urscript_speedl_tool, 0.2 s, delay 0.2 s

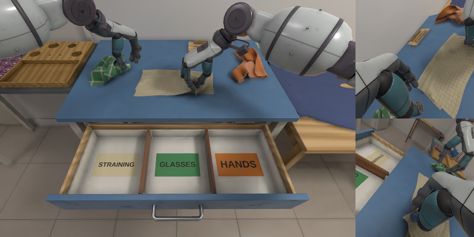R 66 426 525, 0 100 0, -100 0 6, 0, tips 21 50 151, 29 66 154, 6 66 152. L -187 374 598, 0 100 0, -53 0 -85, 37, tips 21 -29 153, 30 -86 154, 6 -87 154. Base. Head 0 50. Camera 599, 0 77 64, 100 0 0

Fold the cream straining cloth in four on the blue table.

speedl(in_tool([-0.003, 0.054, 0.007, 0.00, 0.00, 0.00]), a=5) # right
rq_move(255) # right
set_thumb([0.000, 0.000, 0.000]) # right
set_index([0.000, 0.000, 0.000]) # right
set_middle([0.000, 0.000, 0.000]) # right
speedl(in_tool([0.056, 0.002, 0.030, 0.04, 0.01, 0.71]), a=5) # left
rq_move(144) # left
set_thumb([0.000, 0.000, 0.000]) # left
set_index([0.000, 0.000, 0.000]) # left
set_middle([0.000, 0.000, 0.000]) # left
set_base([0.000, 0.000, 0.00])
set_head([0.00, 0.00])
